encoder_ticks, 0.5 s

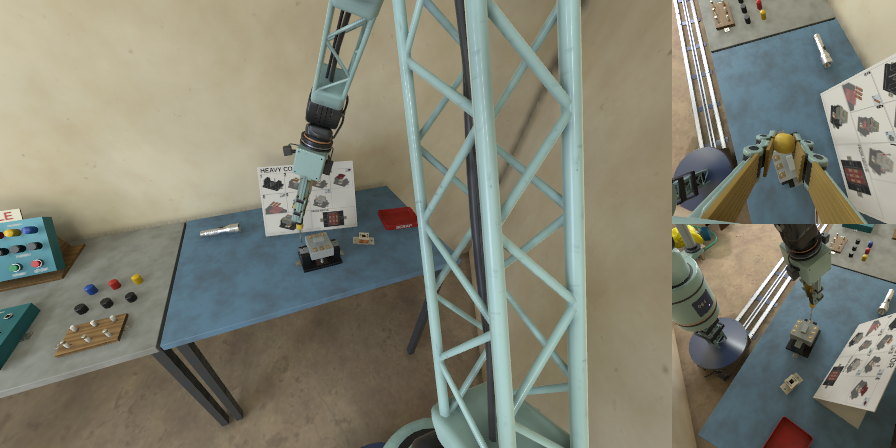R joints 2 25 111 24 41 -82, 743 62 246, 11 26 -96, 88 -47 -3, 31. Torso joints 143. Base. Head -20 38. Camera 61 180 725, 74 -27 -61, -34 -94 0
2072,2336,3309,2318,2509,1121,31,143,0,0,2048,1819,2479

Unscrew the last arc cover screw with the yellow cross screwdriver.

2033,2303,3368,2241,2376,1611,0,143,0,0,2048,1819,2479
